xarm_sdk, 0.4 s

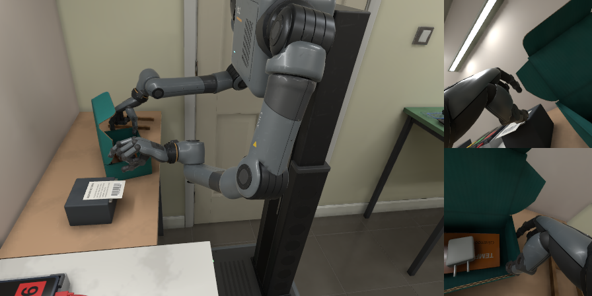R 498 -266 63, 2 27 -96, 96 -29 -6, 39, tips 17 9 124, 27 84 125, 6 44 75, -13 40 67. L 475 33 122, 85 16 -50, -49 -13 -86, 26, tips 16 -17 123, 26 -75 124, 6 -44 75, -13 -40 67. Base. Camera 328 766 626, -18 -83 -53, -98 17 6
right.set_servo_cartesian([498.2, -266.1, 62.5, -176.6, -15.4, 72.5])
right.set_gripper_position(341)
right.move_thumb(16.9, 8.7, 123.6)
right.move_index(26.9, 83.8, 125.1)
right.move_middle(5.6, 43.7, 75.0)
right.move_ring(-13.1, 40.3, 66.7)
left.set_servo_cartesian([474.5, 33.4, 121.5, -120.3, -1.8, -78.2])
left.set_gripper_position(227)
left.move_thumb(16.5, -17.1, 123.5)
left.move_index(26.1, -74.9, 124.4)
left.move_middle(5.6, -43.7, 74.8)
left.move_ring(-13.1, -40.1, 66.6)
base.move(0.0, 0.0, 0.0)

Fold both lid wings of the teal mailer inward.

right.set_servo_cartesian([498.3, -266.3, 62.4, -176.6, -15.4, 72.5])
right.move_thumb(16.7, 8.3, 123.5)
right.move_index(26.8, 83.9, 125.1)
right.move_middle(5.6, 43.4, 75.2)
right.move_ring(-13.1, 40.3, 67.1)
left.set_servo_cartesian([476.1, 7.5, 121.8, -120.4, -1.8, -78.2])
left.set_gripper_position(228)
left.move_thumb(17.3, -17.8, 123.4)
left.move_index(26.1, -74.9, 125.4)
left.move_middle(5.6, -43.8, 74.2)
left.move_ring(-13.2, -40.1, 66.7)
base.move(0.2, 0.0, 0.0)
